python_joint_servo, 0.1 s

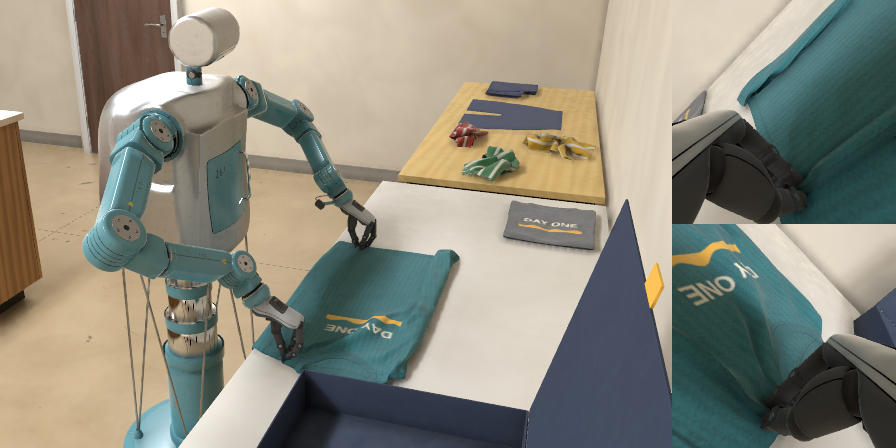R joints 42 68 -79 119 9 -51 80, 402 -298 18, 3 0 -100, 100 1 3, 0, tips 16 36 126, 22 50 126, 8 50 127. L joints 32 68 -67 118 11 -51 75, 408 306 17, 3 0 -100, -100 -1 -3, 0, tips 15 -34 125, 21 -48 125, 6 -50 126. Torso joints 345. Base. Camera 886 -1567 890, -26 88 -39, 96 29 1
right.servo_j([0.727, 1.195, -1.386, 2.085, 0.158, -0.893, 1.396])
right.gripper.move(0.000)
right.move_thumb(0.016, 0.036, 0.126)
right.move_index(0.022, 0.050, 0.126)
right.move_middle(0.008, 0.050, 0.127)
left.servo_j([0.564, 1.178, -1.178, 2.059, 0.197, -0.892, 1.301])
left.gripper.move(0.000)
left.move_thumb(0.015, -0.034, 0.125)
left.move_index(0.021, -0.048, 0.125)
left.move_middle(0.006, -0.050, 0.126)
torso.move(0.345)
base.move(0.000, 0.000, 0.000)

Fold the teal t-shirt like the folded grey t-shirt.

right.servo_j([0.733, 1.182, -1.385, 2.064, 0.171, -0.886, 1.385])
right.move_thumb(0.019, 0.071, 0.110)
right.move_index(0.018, 0.030, 0.116)
right.move_middle(0.005, 0.037, 0.120)
left.servo_j([0.570, 1.168, -1.178, 2.039, 0.204, -0.885, 1.291])
left.move_thumb(0.018, -0.065, 0.112)
left.move_index(0.018, -0.028, 0.115)
left.move_middle(0.005, -0.040, 0.120)
